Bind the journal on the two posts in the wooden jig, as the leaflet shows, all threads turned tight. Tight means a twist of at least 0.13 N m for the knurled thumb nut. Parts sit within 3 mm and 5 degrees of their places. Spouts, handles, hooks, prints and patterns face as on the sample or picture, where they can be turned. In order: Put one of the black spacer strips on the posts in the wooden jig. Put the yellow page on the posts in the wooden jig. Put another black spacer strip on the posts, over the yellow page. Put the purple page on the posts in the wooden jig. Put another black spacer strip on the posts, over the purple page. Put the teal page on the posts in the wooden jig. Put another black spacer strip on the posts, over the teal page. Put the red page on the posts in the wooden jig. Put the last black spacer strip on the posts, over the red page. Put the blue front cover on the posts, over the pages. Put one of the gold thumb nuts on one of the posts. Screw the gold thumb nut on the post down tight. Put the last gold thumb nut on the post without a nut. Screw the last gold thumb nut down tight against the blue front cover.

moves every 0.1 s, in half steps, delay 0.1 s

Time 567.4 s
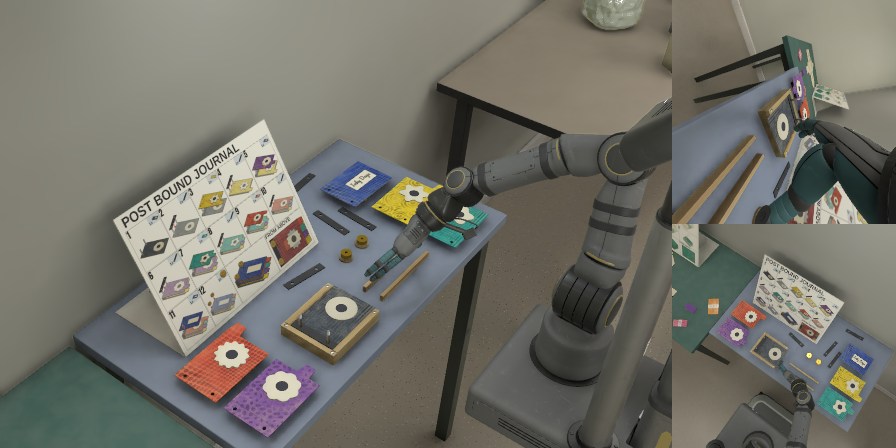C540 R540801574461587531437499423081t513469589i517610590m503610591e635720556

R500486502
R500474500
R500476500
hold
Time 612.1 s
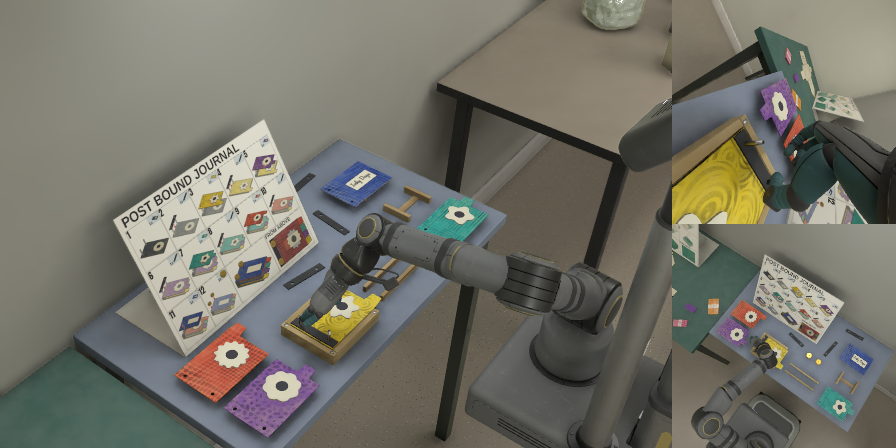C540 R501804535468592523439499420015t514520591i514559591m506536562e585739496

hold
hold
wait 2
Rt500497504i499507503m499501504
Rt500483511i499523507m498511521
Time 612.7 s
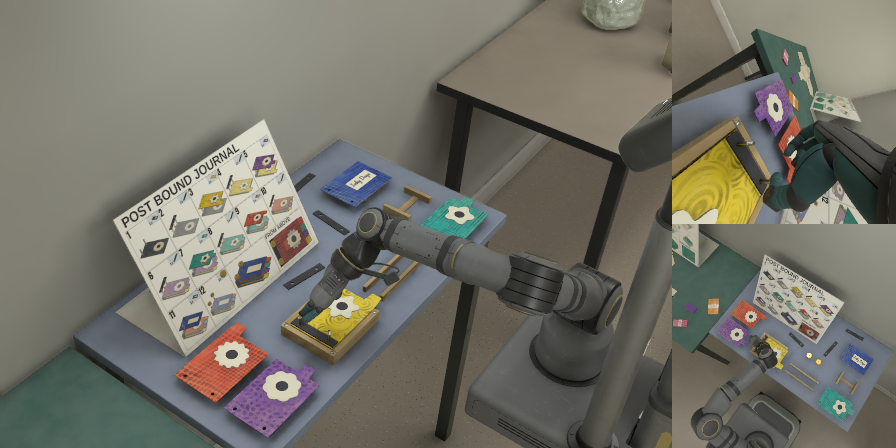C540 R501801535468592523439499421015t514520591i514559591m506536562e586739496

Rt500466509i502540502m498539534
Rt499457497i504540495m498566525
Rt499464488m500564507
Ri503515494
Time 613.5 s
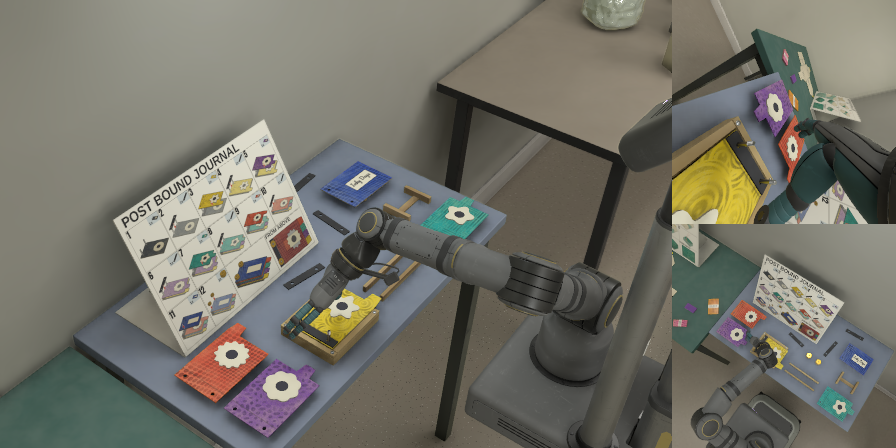C540 R501801535468592523439499421081t513469589i518610590m504610591e586739496

R489494480488516486500t500504504m500496504
R485494474481524481500t500503503i500495504m500495504
R483494475477528479500t500502502i500496503m500495504
R483496475475530479500t500502501
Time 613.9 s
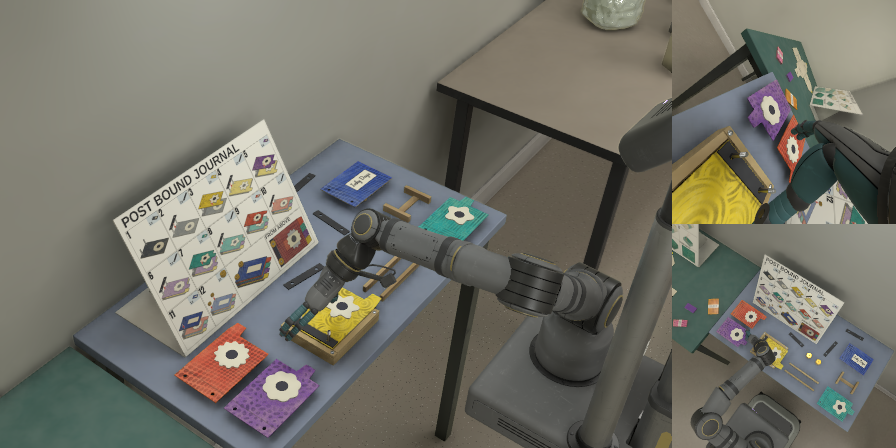C540 R500800532475595520433498426081t513473593i518604595m504606595e585740496

R483496477473532481500t500502501
R485498476471532481500t500501500i500498501
R485498478471534483500t500503502i500496502m500498501e488510502
R487500478471534485500t500501501i500499500m499500500e490510500
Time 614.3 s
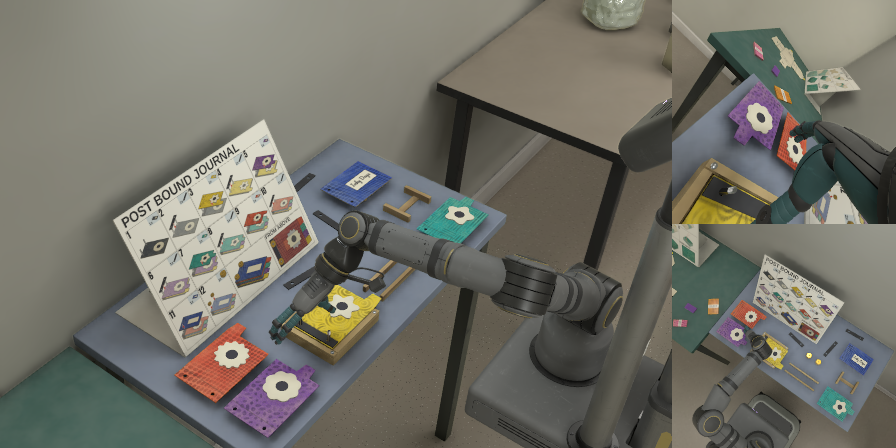C540 R497800527491599508420497440081t513475595i517602597m504602598e583741497

R487500476472534487500t500502501i500498501m500499500e492508500
R487500478470534489500i500502499m500501499e496504500
R487500478470536491500
R487500478470536493500
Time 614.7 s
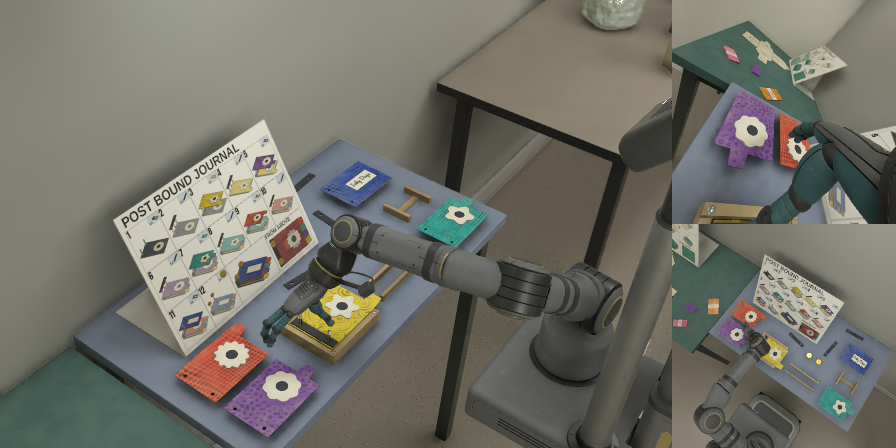C540 R495800522500600491409496458081t513477596i517599598m503601598e582742497

R487502478470536493500
R487500478470536495500
R489502478472538497500
R491502476472538499500
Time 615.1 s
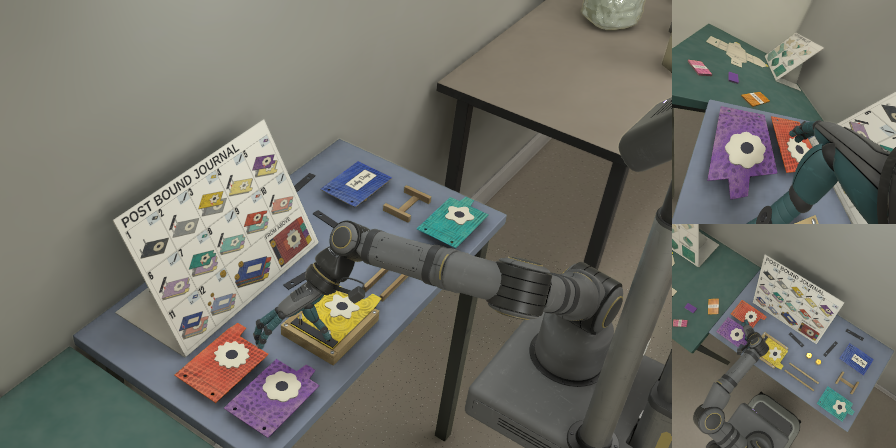C540 R493800518501597475403495478081t513478596i517601597m504602598e582742496

R491504474474538501500e517500479
R489504474474538503500
R489506474476540505500
R489508474476540505500
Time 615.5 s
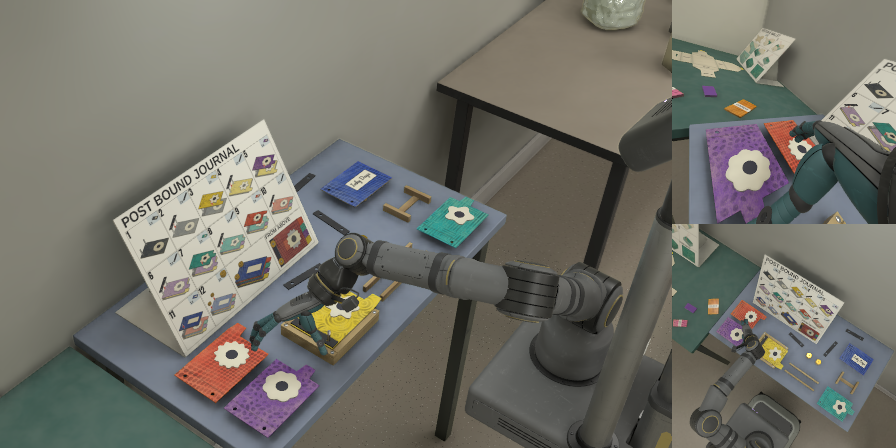C540 R491801512492591458400494505081t513478596i517601597m504602598e585742494

R491508472476540507500
R489510470478540509500
R491512470480542509500e529508467
R491518470482542509500
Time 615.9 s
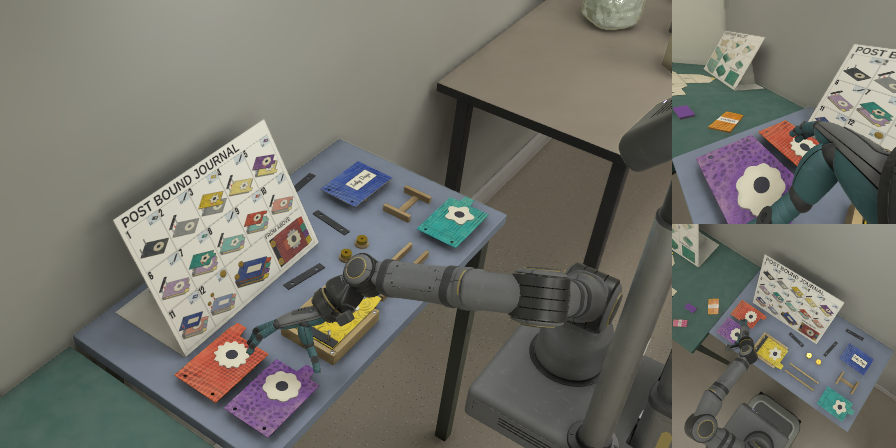C540 R488802507478583449405493530081t513478596i517601597m504602598e589741490

R491522470484542509500
R491530476488536508500
R493534482490530506500
R498526490
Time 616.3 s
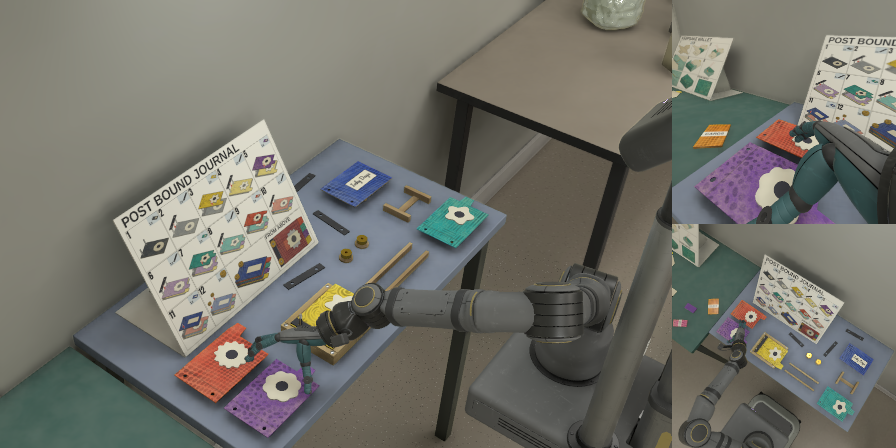C540 R486806501461577449416493553081t513478596i517601597m504602598e594744484

R500512496498508502500
hold
hold
hold
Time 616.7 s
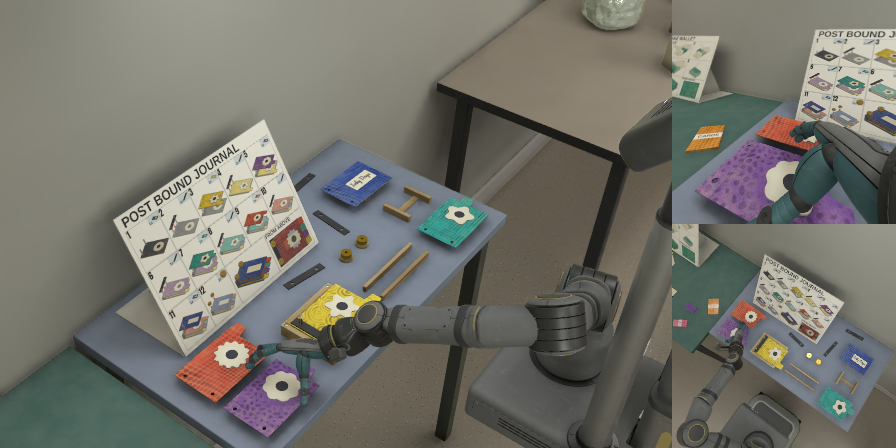C540 R485809500456575451420492560081t513478596i517601597m504602598e595747482

R500508502
R500518502
R500524502
R500522502
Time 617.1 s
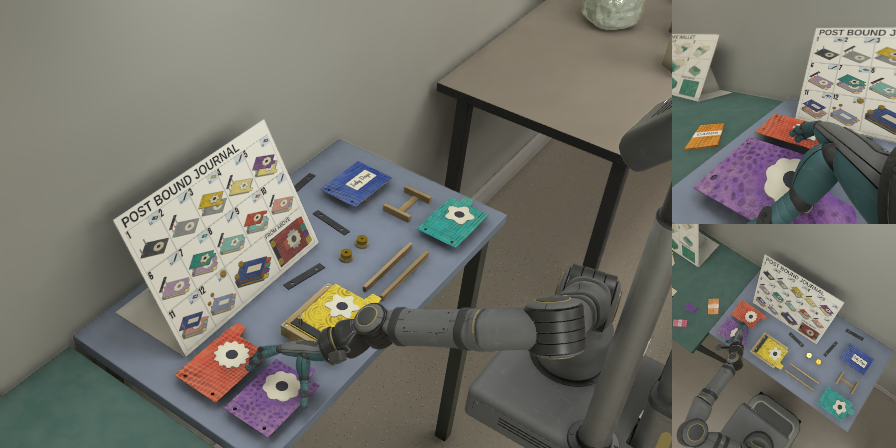C540 R485811500456575451420492560081t513478596i517601597m504602598e594748481

R500518502
R500512502
hold
R500502502
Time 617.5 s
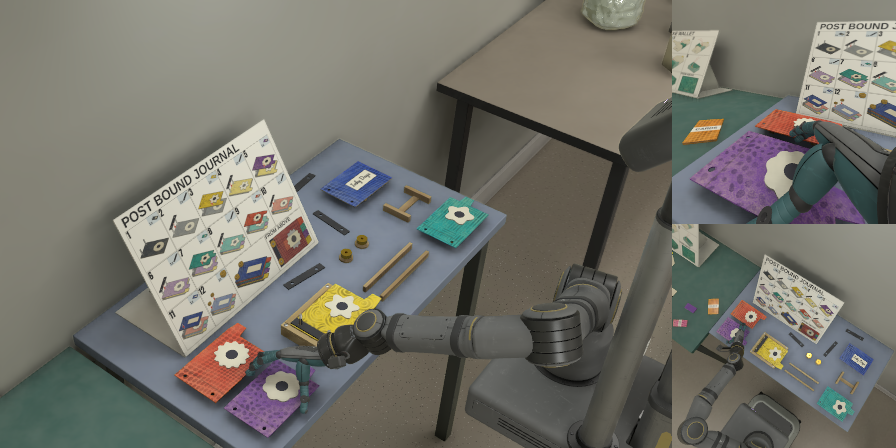C540 R485814500456575451420492560081t513478596i517601597m504602598e593751480

hold
Rt500504503i500495503m500495503
Rt500505503
R500500502i500495503m500496503
Ri500496503m500496503
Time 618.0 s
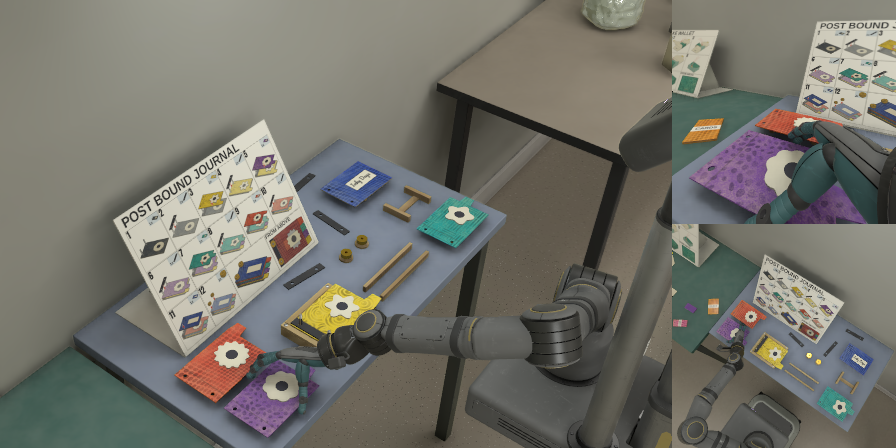C540 R485814500456575451420492560081t513480598i517598599m504599600e593751480

Rt500501501
Rt500501501
Rt500502501
Rt500500499i500497501
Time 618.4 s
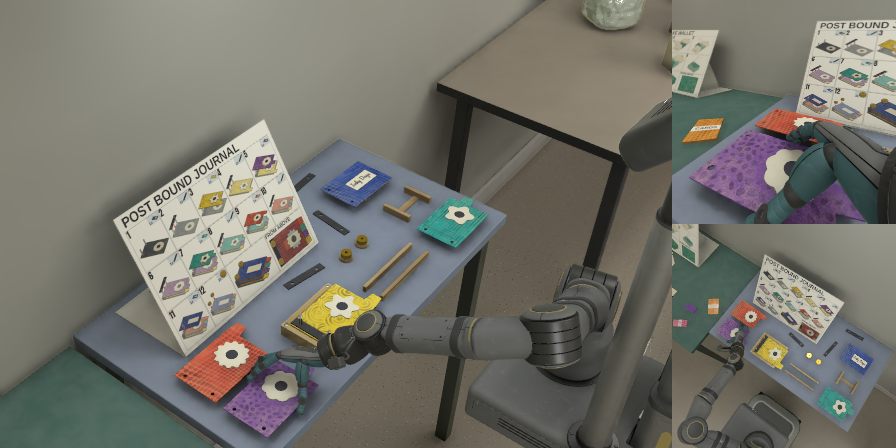C540 R485815500456575451420492560081t513483600i517594602m504596602e593751480

hold
Rt499500500i500496502m500497501
Ri501500500m500498501
Rt500501501i500498501m500498501
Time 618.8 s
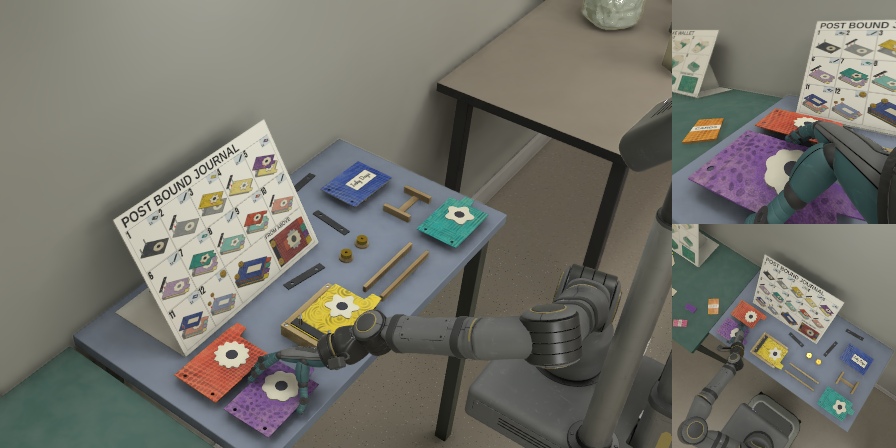C540 R485815500456575451420492560081t513483599i517591603m504595603e593751480

hold
Rt501502501
Rt500502501i500499501m500498501
hold
